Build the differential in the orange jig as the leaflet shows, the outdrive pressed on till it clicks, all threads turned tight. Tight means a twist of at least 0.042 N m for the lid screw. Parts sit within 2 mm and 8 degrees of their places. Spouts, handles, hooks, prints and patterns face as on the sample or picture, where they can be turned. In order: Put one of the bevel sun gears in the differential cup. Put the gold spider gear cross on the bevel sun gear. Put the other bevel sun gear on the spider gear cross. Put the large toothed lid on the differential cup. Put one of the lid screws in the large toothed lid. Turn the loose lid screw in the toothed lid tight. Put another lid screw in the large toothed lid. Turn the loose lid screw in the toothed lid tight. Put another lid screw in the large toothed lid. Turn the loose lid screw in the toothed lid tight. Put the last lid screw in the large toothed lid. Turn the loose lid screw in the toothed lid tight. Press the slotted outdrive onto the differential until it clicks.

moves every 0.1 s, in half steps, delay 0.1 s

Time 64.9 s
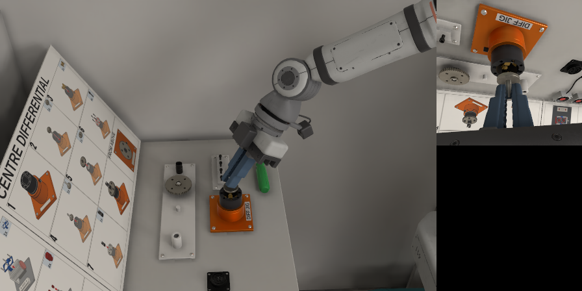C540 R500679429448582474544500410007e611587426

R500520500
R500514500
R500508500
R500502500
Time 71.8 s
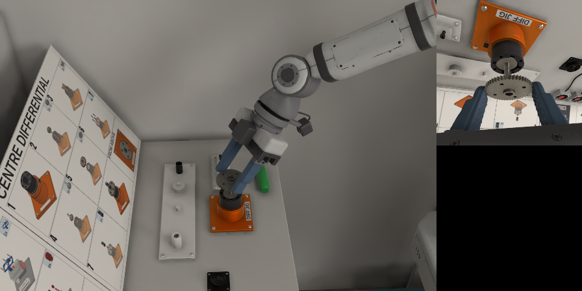C540 R500677429448582474545500411054e611586426

R500530500
R500532500
R500528500
R500520500
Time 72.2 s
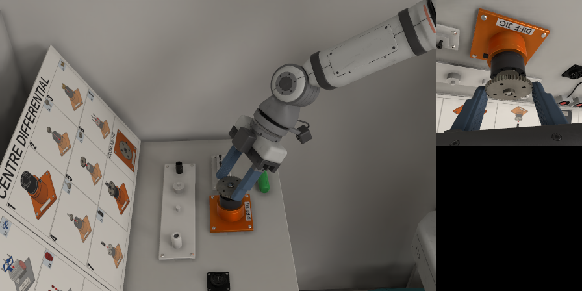C540 R500683429448582474545500411054e608587427

R500510500
hold
hold
R500500500500500500510
R500500500500500500508
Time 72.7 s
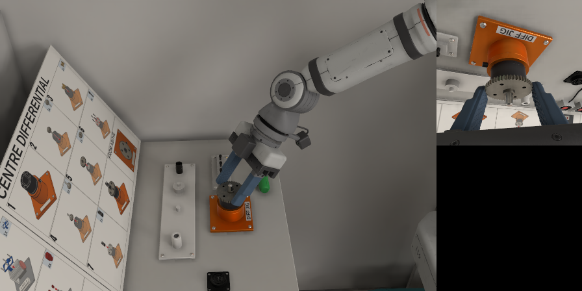C540 R500685429448581474545500411054e608587427

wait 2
R500500500
hold
R500494500
R500484500
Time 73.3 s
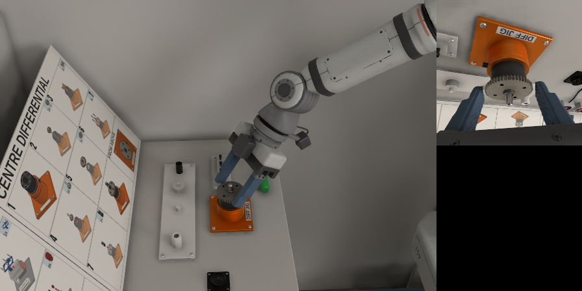C540 R500685429448582474545500411062e608587427

R500470500
R500454500
R501452502502494499460
R500464506506484498460
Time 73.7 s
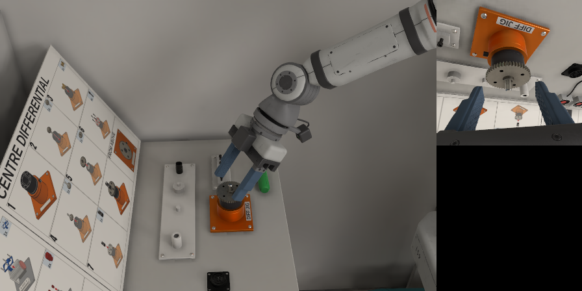C540 R500678429448582474545500411062e611586426

R497482511507472496460
R496494516511456495460
R496500522513442494462
R496502526516432491500
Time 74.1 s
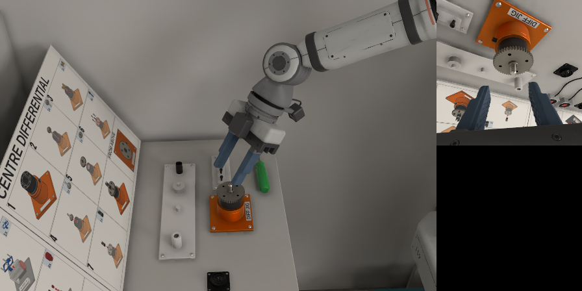C540 R500674431458585467566504425037e606588429

R494504529518428490500
R495504531518426490500
R497502532518426490500
R498502534519426492500
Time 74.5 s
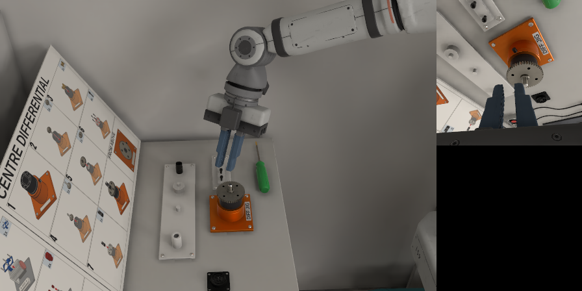C540 R499675438484591463595505470012e592593434

R497506530519424494500
R497512530518424499500
R495520525518426503500
R496526520515426508500
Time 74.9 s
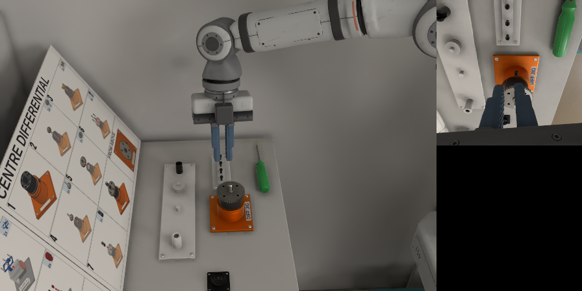C540 R498676444504596473597503525012e582599435

R497530518514426512500
R495532518515424514500
R495530516515424514500
R494532514515426514500
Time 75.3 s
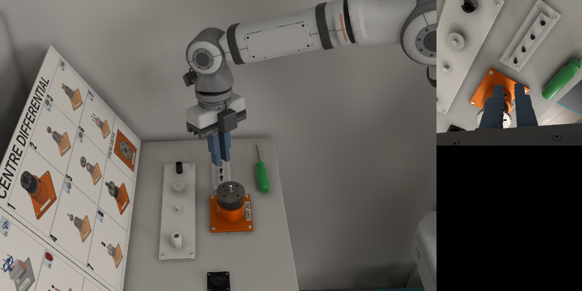C540 R497683448507599487569505572012e580600434

R494530514515432514500
R495524512512442511500
R497518509509456508500
R498512507506470506500
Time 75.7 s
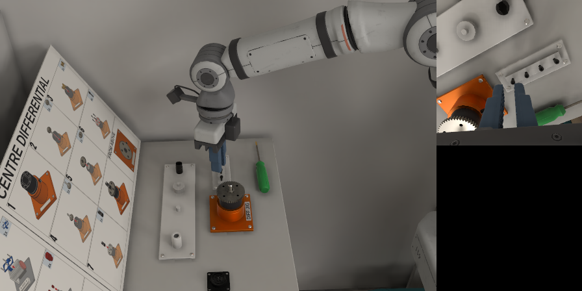C540 R496689451502600498529501596012e581599433

R499506502503484503500
hold
hold
R500500500500500500500
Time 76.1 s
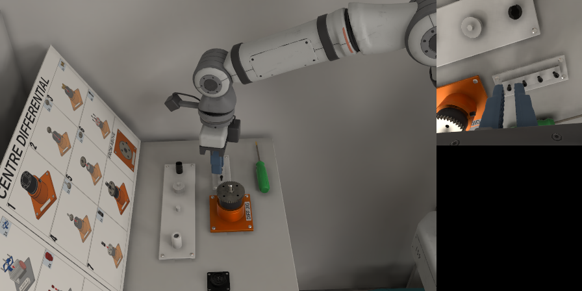C540 R495690451500600500519500598012e581599433

hold
hold
R502504499
R502510499
R502518499
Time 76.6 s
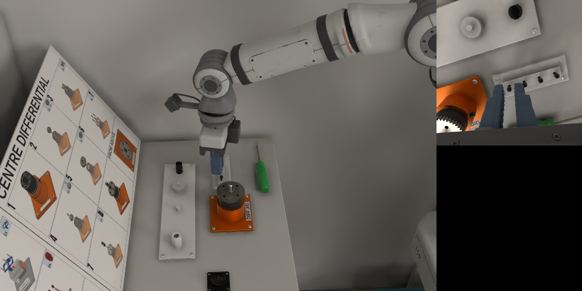C540 R496691451500600500518500598012e581599433

R500522500
R500520500
R500514500
hold
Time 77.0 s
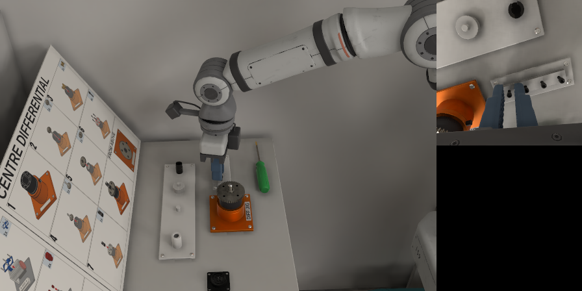C540 R496695451500600500518500598012e579600433

R500502500
R500500500500500500488
hold
hold
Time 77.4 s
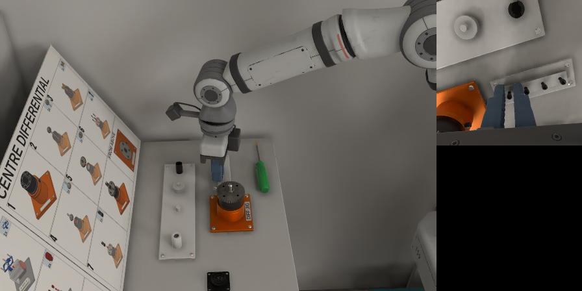C540 R496696451500600500518500598006e579600433

hold
hold
hold
R502490499
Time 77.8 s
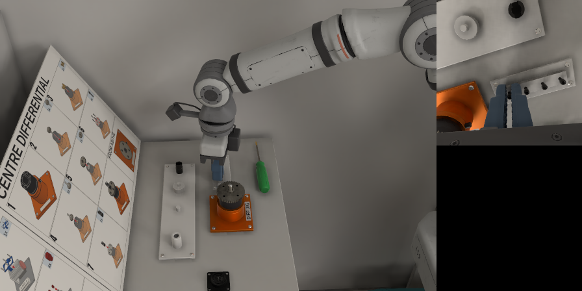C540 R496695451500600500518500598006e579600433

R502480499500498500500
R500474500501490502500
R500474500500480500500
R500466500500464500500
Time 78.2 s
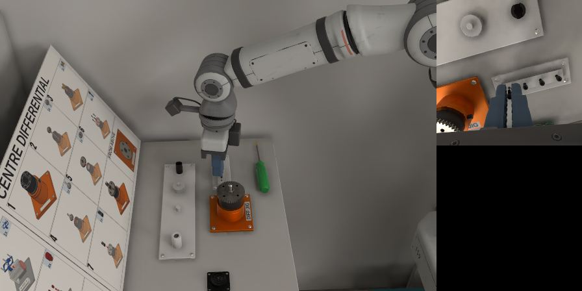C540 R496691451500600500511500599006e581599433

R500458500500450500500
R500446500500436500500
R501442498500426500500
R502444493500422500500
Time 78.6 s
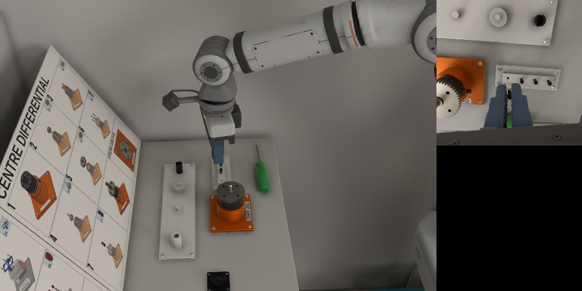C540 R496680451500600500467500594006e584597432

R502452485502422499500
R503468470502422499500
R506486452500422500500
R507496441500422500500
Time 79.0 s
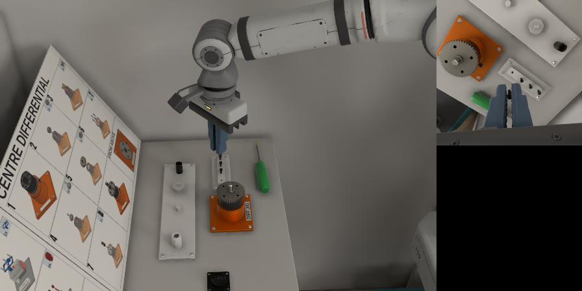C540 R496673445500600500421500562006e586596429

R507500439500422500500
R508500437500420500500
R509500439500422500500
R506500446500432500500
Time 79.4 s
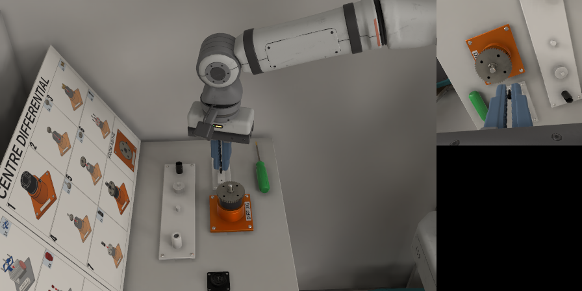C540 R498673432500600501400500509006e589594425

R505500455498442501500
R505508467498458499500
R504518480500472500500
R501524489
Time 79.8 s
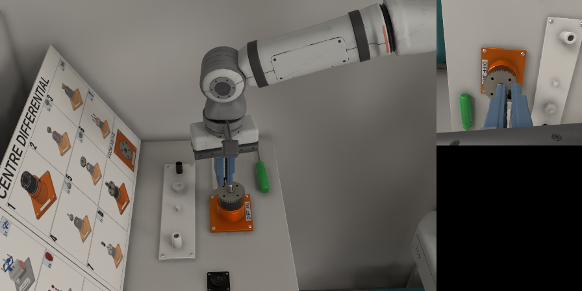C540 R499675425500600500403500476006e589594422

R501522496500496500500
R500514500
hold
hold
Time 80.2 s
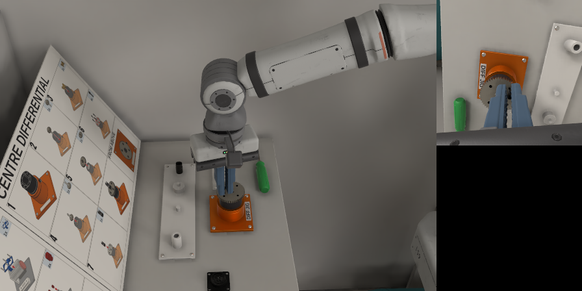C540 R499678424500600500403500474006e589594422

R501502502
R499506502
R499508502
R500508500
R502508499
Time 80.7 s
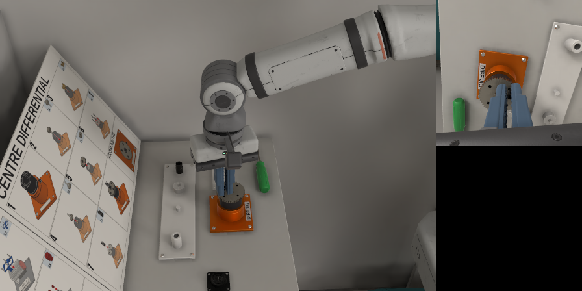C540 R499680424500600500403500474006e588594422

R500508500
R500510500
R500510500
hold
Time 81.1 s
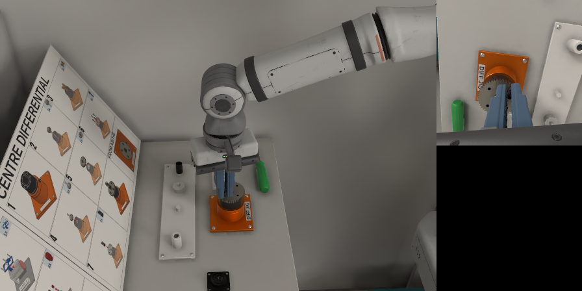C540 R499681424500600500403500474005e588594422

hold
R500502500
R498500501
R499500498
hold
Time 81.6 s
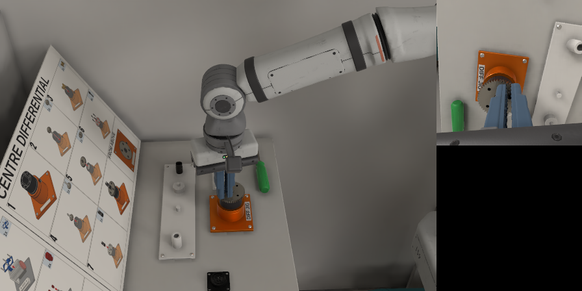C540 R499681424500600500403500474005e588595422

hold
R502500499
hold
R502500501
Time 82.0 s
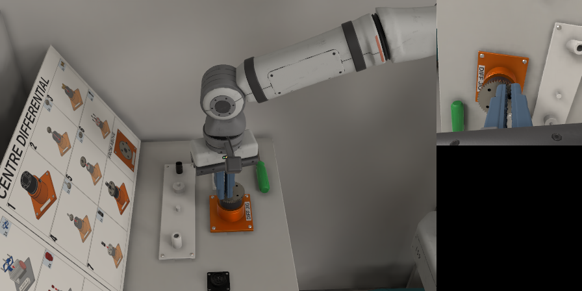C540 R499681424500600500403500474005e588594422

R501500504
hold
R499498502
R498500501
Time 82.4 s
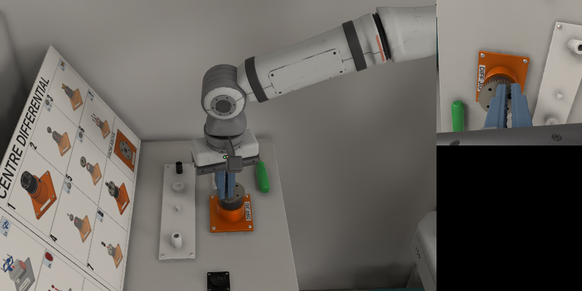C540 R499681424500600500403500474005e588594423

hold
R498500499
R498502499
R500504500
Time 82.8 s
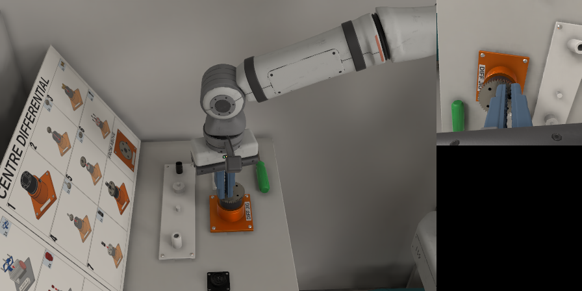C540 R499681424500600500403500474005e587595422

hold
R500504500
hold
hold
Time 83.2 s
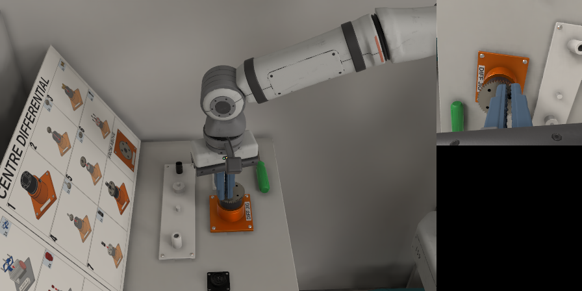C540 R499682424500600500403500474005e587595422

R500504500
R500506500500504500500
R500506500500520500500
R498502501500540500500
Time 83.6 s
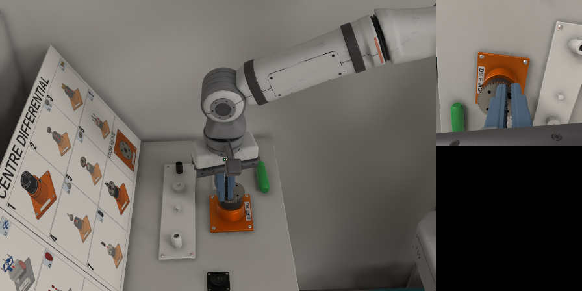C540 R499683424500600500402500480005e587595422

R496502501500570500500
R494502502500596500500
R492502502500612500500
R493502504500620500500
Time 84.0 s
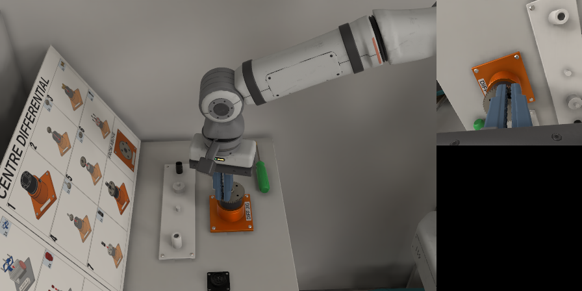C540 R498683424500600500409500541005e586595422

R494502506500622500500
R494502506500620500500
R496502507500616500500
R496502507500610500500
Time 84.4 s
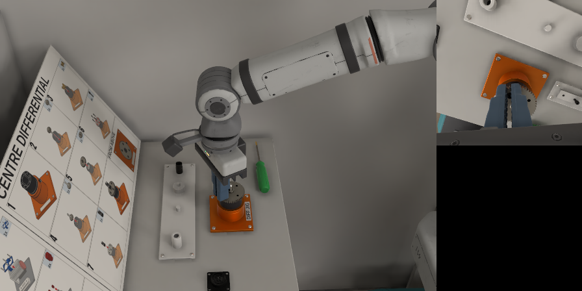C540 R497683425500600500472500596005e585596423

R498502507501588502500
R497502505501554502510
R499502502500498500505
R499502498500446500500
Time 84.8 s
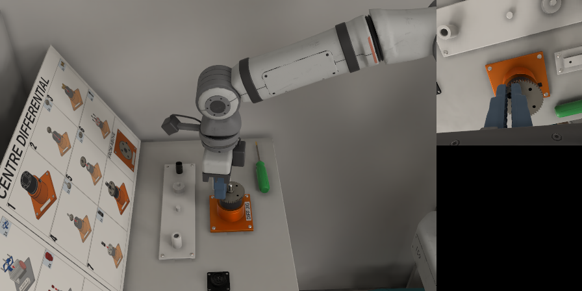C540 R497683426500600500509500600005e585596423

R501502496501408502500
R502500493501388502500
R505500494500380500500
R505500494500378500500
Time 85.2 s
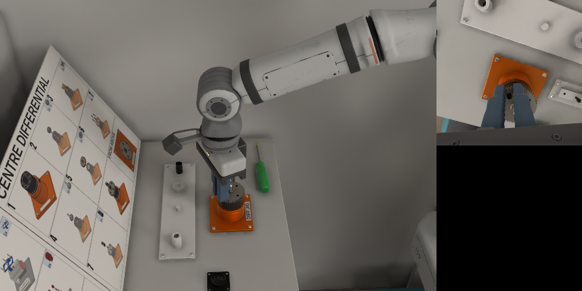C540 R497683425500600500438500579010e586595423

R505500496500378500500
R508500498500380500500
R508500500502384499500
R506500500501396502490
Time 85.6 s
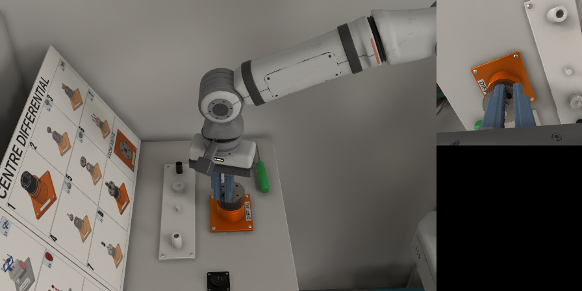C540 R499683425500600500400500504010e587595422

R502500499501442502500
R500500500500494500500
R498498499500548500500
R494500500500588500500
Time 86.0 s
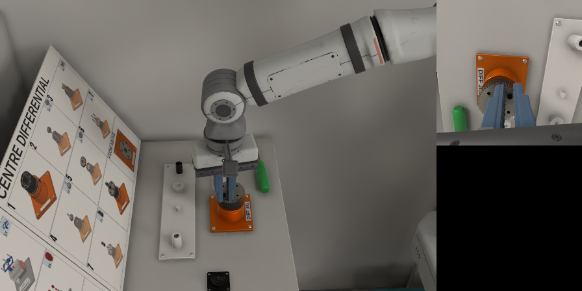C540 R499683424500600500400500492010e587595422

R494500502500610500500
R494500502500616500500
R493500504500620500500
R494500506498622501500
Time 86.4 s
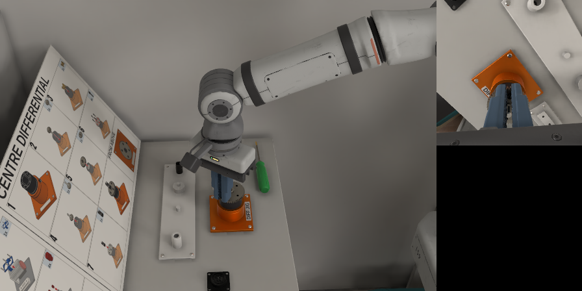C540 R498683425500600500427500568006e586595423

R496500507498620501500
R496500507500616500500
R498500507502600499500
R498500507500572500510
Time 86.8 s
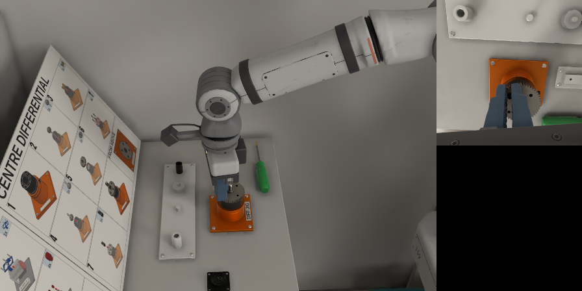C540 R497683426501600500500500600006e585596423

R499500502501510502504
R498500499501450502500
R500498494500408500500
R503498495500388500500
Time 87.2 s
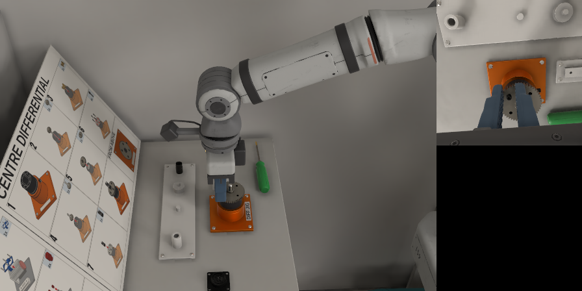C540 R497683426500600500478500597009e585596423

R505500494502380499500
R506500494502378499500
R507500496500378500500
R508500498500380500500
